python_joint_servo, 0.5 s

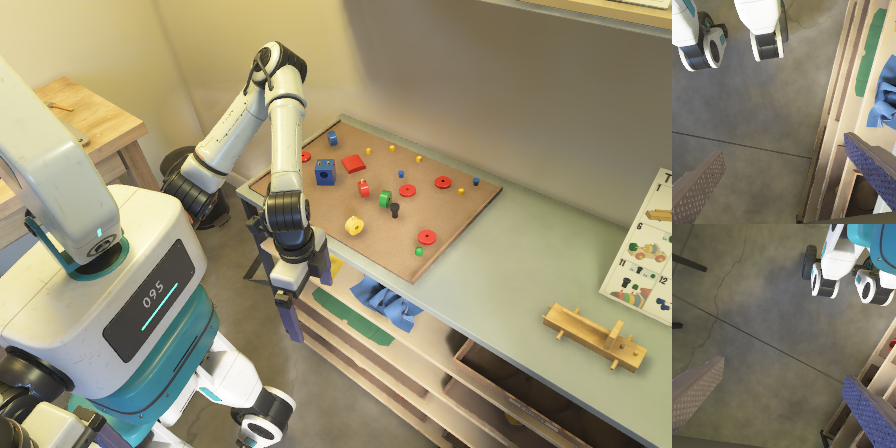R joints 1 136 31 102 -37 102 -148, 315 -307 392, 0 0 -100, 0 100 0, 128. L joints 143 37 -127 125 -55 70 -113, 339 159 187, 0 0 -100, 0 100 0, 128. Torso joints 315. Base. Camera 692 -321 987, -35 62 -70, 92 38 -12
right.servo_j([0.018, 2.373, 0.548, 1.784, -0.641, 1.788, -2.588])
right.gripper.move(0.128)
left.servo_j([2.500, 0.653, -2.221, 2.178, -0.964, 1.221, -1.968])
left.gripper.move(0.128)
torso.move(0.315)
base.move(0.000, 0.000, 0.000)

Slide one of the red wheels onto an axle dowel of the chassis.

right.servo_j([0.008, 2.382, 0.552, 1.775, -0.638, 1.786, -2.589])
left.servo_j([2.499, 0.657, -2.223, 2.176, -0.966, 1.222, -1.973])
base.move(0.064, 0.004, 0.138)
